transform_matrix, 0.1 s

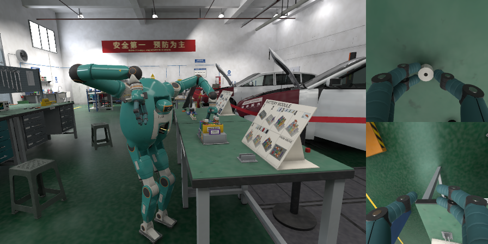R 395 -449 205, 28 -16 -95, -46 84 -28, 31, tips 0 -25 146, 12 24 147, -12 24 147. L 312 411 31, -1 -1 -100, 100 5 -1, 21, tips 0 19 146, 12 -18 147, -12 -19 147. Base. Camera 1101 -1073 378, -58 79 -19, 81 59 -3
right matrix: -0.840 -0.464 0.282 0.395 -0.518 0.841 -0.158 -0.449 -0.164 -0.279 -0.946 0.205; gripper: 0.031; thumb: 0.000 -0.025 0.146; index: 0.012 0.024 0.147; middle: -0.012 0.024 0.147
left matrix: -0.053 0.999 -0.007 0.312 0.999 0.053 -0.008 0.411 -0.007 -0.007 -1.000 0.031; gripper: 0.021; thumb: 0.000 0.019 0.146; index: 0.012 -0.018 0.147; middle: -0.012 -0.019 0.147
base: 0.000 0.000 0.000

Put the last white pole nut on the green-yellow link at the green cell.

left matrix: -0.051 0.999 -0.007 0.312 0.999 0.051 -0.007 0.411 -0.007 -0.007 -1.000 0.032; gripper: 0.003; thumb: 0.000 0.007 0.141; index: 0.012 -0.009 0.144; middle: -0.012 -0.010 0.144
